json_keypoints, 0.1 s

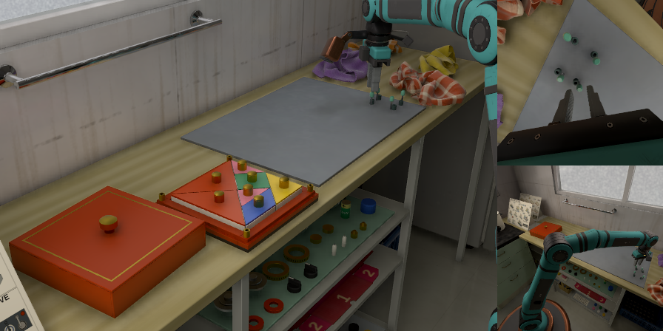R 674 -523 872, 0 1 -100, -69 72 1, 26. Base. Camera -25 1103 1507, 51 -73 -46, -82 -57 1
{"arm": {"points": [674.2, -523.7, 991.5, 689.6, -539.6, 871.4, 658.0, -506.5, 871.7]}, "base": [0.0, 0.0, 0.000]}

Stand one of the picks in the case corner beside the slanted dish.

{"arm": {"points": [674.4, -523.7, 987.4, 689.8, -539.6, 867.2, 658.2, -506.5, 867.5]}, "base": [-0.1, 0.2, 0.000]}
